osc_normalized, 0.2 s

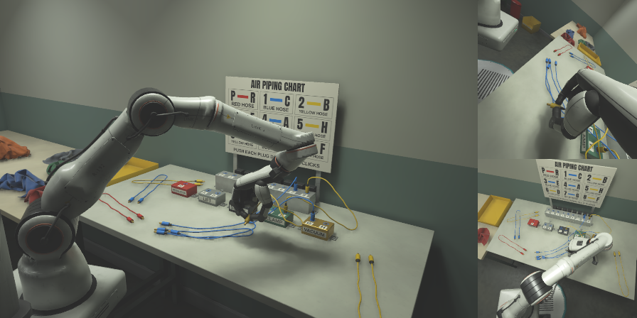R 422 -399 86, -5 3 -100, 35 94 2, 0, tips 25 52 154, 26 79 156, 10 64 89, -14 61 79, -31 60 72. Base. Camera -546 -593 596, 93 22 -30, 23 -97 1

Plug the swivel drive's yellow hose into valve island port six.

[0.250, -0.050, 0.123, -0.060, -0.330, -0.115, 0.99, 0.006, 0.006, -0.007, 0.008, -0.013, -0.007, 0.000, 0.000, 0.000, 0.000, 0.000, 0.000, 0.000, 0.000, 0.000, 0.000, 0.000, 0.000]
